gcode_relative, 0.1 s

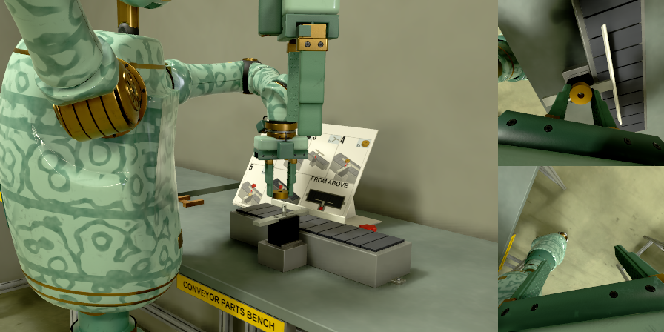R 322 -498 390, 0 0 -100, 0 -100 0, 110. L 352 179 162, 0 1 -100, 98 22 0, 35. Base. Camera 260 -1065 442, 2 98 -18, 100 -2 2

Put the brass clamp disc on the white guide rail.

T2 G91 G1 X0.0 Y0.0 Z0.0 A0.0 B0.0 C0.0 S0.2
